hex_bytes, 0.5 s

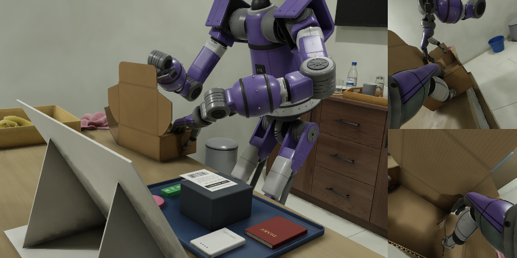R -181 330 1394, 2 100 1, -76 2 -65, 69, tips 15 5 124, 21 89 125, 4 89 125, -12 90 121. L -12 382 1234, -14 98 15, 66 20 -72, 3, tips 17 -52 120, 21 -69 125, 4 -70 124, -13 -71 121. Base. Camera 417, 1 25 97, 100 -4 0

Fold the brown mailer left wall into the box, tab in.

80080080080080080049C8008008008008008008008008008008008007FC7FC7FA8607FB804FFF8008008007FC7EF801800800800808819802800800800
